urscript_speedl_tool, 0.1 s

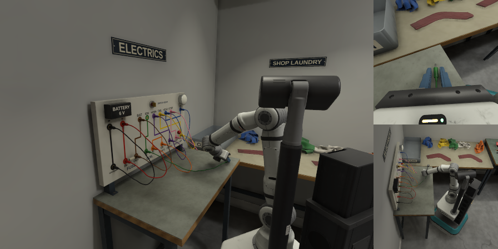R 246 471 1078, 57 63 53, 67 1 -74, 20. Base. Camera 492, 0 23 97, 100 0 0

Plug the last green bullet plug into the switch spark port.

speedl(in_tool([-0.011, 0.002, 0.016, 0.00, 0.00, 0.00]), a=5)
rq_move(207)
set_base([0.000, 0.000, 0.00])
